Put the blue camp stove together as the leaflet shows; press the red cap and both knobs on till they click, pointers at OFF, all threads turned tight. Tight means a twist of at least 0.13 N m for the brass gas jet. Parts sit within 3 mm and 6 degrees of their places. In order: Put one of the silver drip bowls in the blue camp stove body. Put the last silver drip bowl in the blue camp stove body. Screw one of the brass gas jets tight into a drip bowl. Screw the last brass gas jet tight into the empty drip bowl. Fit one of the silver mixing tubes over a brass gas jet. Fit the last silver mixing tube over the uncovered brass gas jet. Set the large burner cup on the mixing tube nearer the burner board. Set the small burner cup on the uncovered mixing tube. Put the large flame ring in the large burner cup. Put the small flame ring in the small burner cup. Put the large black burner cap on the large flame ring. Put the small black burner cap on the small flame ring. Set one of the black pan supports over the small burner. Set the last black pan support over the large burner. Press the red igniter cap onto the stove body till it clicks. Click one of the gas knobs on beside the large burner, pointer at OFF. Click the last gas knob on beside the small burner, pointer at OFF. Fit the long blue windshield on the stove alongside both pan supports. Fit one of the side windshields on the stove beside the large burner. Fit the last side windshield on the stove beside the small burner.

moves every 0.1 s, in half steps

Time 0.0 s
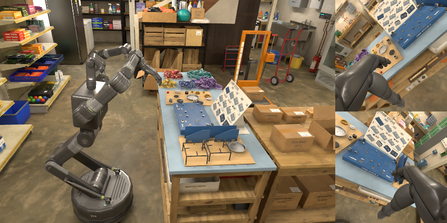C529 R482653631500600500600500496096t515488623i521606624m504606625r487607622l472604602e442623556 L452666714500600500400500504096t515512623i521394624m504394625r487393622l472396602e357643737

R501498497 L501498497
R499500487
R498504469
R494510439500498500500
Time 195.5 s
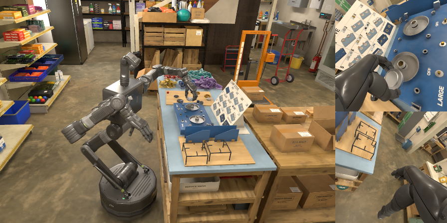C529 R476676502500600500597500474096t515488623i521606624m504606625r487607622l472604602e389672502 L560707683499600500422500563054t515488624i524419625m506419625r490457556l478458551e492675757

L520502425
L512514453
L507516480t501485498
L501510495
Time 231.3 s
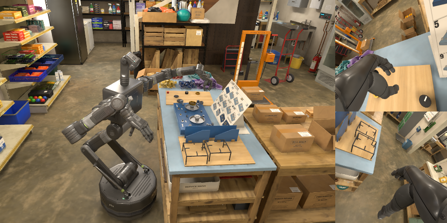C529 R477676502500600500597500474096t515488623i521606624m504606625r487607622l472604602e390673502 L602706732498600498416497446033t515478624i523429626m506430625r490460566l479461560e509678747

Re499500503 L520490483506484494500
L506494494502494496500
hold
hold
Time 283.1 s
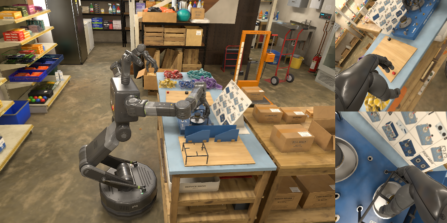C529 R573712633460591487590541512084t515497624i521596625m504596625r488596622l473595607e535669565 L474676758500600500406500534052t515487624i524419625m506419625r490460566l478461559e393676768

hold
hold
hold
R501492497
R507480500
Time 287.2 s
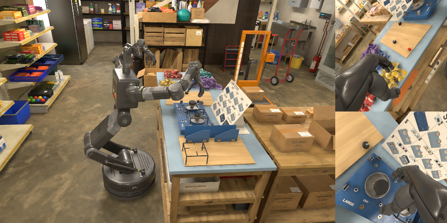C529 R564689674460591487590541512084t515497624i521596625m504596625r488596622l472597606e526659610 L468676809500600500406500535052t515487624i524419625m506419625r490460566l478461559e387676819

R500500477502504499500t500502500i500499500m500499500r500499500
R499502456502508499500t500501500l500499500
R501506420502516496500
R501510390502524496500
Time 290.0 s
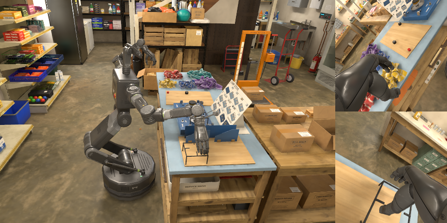C529 R567708525513599510509509401082t515498624i521595625m504595625r488596622l473593608e483677561 L468676808500600500406500535052t515487624i524419625m506419625r490460566l478461559e387676819

R501498502500500500500
hold
hold
R503514505
R507530508
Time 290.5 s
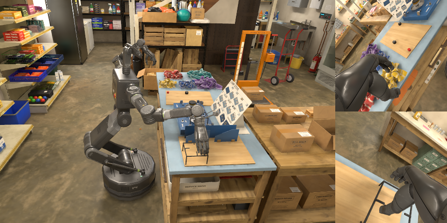C529 R568709525513599510509509401082t515498624i521595625m504595625r488596622l473593608e483677561 L468676808500600500406500535052t515487624i524419625m506419625r490460566l478461559e387676819

R506544506
R505546504t500503500i500497500m500497500r500498500l500496501
R501540502t500508500i500491500m500491500r500492500l500490502
R500528504t500512500i500487500m500488500r500489500l500487501
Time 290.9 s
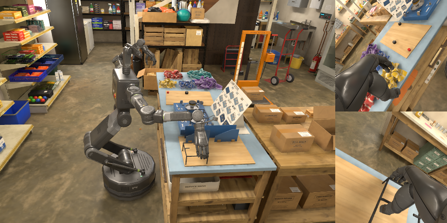C529 R568718526513599510509509401075t515501624i521592625m504592625r488593622l473588610e482678561 L468676808500600500406500535052t515487624i524419625m506419625r490460566l478461559e387676819

R499514503t500512500i500488500m500488500r500489500l499498500
Rt500501500i500488500m500488500r500488500l499505498
Rt500506500i500499500m500501500r500495500l499502500
Rt501519499i500494500m500500499
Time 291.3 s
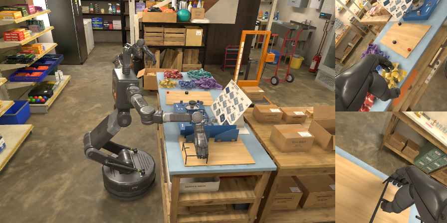C529 R568720526513599510509509401057t515507624i521580625m504579625r488579622l473588609e482678561 L468676808500600500406500535052t515487624i524419625m506419625r490460566l478461559e387676819

Rt502534495i500488499m500498499l500497501
R501498502t502534494i499483498m500494499
Rt501533492i499476496m500490499r500499500l500497501
Ri500473495r500493500l500495501
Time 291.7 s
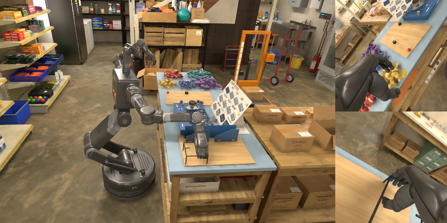C529 R568720526513599510509509401047t516517624i520583625m504576624r488580622l472589609e482678561 L468676808500600500406500535052t515487624i524419625m506419625r490460566l478461559e387676819

Rr500494499
Rr500494499
hold
Rt501532492i499477496m500498499l500495501
hold
R503496505
hold
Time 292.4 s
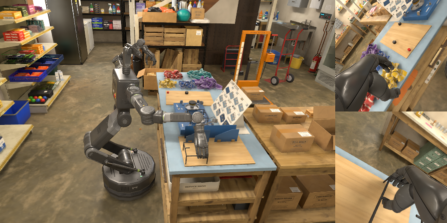C529 R568720526513599510509509401046t516516623i520580624m504574624r488577621l472587609e482678561 L468676808500600500406500535052t515487624i524419625m506419625r490460566l478461559e387676819

hold
Rt500531493m500497500r500496500l501496501
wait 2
R499486503
R499472503
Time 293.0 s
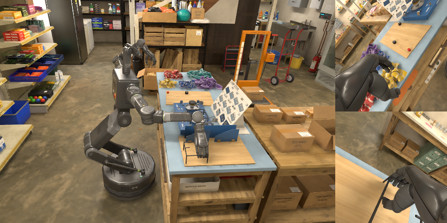C529 R569719526513599510509509401046t516516623i520580624m504574624r487577622l472587609e482678561 L468676808500600500406500535052t515487624i524419625m506419625r490460566l478461559e387676819

R502456503
R501448502
R499444503t499531493r501495499
R499444503
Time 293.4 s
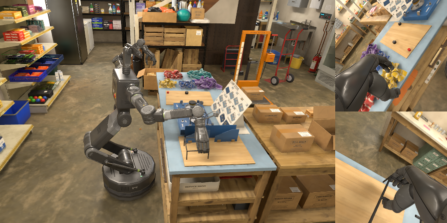C529 R568709526513599510509509401046t516516623i520580624m504574624r488577621l472587609e483677561 L468676808500600500406500535052t515487624i524419625m506419625r490460566l478461559e387676819

R499444503
R501448502
R501464502
hold
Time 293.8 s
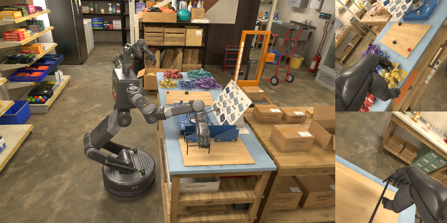C529 R569701526513599510509509401046t516516623i520580624m504574624r488576621l472587609e486676563 L468676808500600500406500535052t515487624i524419625m506419625r490460566l478461559e387676819

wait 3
R499496503
hold
Rt498531493l502496501
R498498501
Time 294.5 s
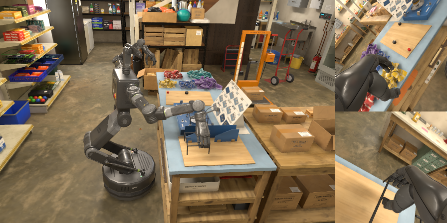C529 R569701526513599510509509401046t515516623i520580624m504574624r488577621l473588609e486676563 L468676808500600500406500535052t515487624i524419625m506419625r490460566l478461559e387676819

hold
hold
hold
R500478504501498502500
R500456512501494502500t500531493i500478497l501496501
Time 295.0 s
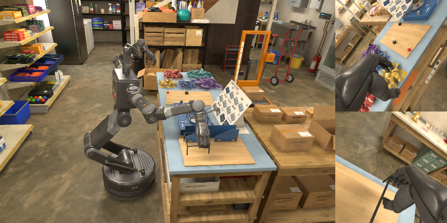C529 R568700526513599510509509401046t514516623i521580624m504574624r488577621l473588609e486676563 L468676808500600500406500535052t515487624i524419625m506419625r490460566l478461559e387676819

R502428534500488500500
R502412562500482500500
R503418594498474501500
R502438616498470501500
